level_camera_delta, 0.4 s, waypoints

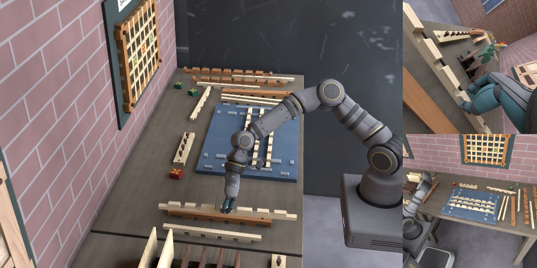R 57 1001 1135, -24 97 5, -18 1 -98, 12, tips 13 26 105, 18 50 106, 3 51 105. Base. Camera 1072, -1 54 84, 100 2 0

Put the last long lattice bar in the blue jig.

R500499502500500500488t500504499i500497499m500499500 B502423496
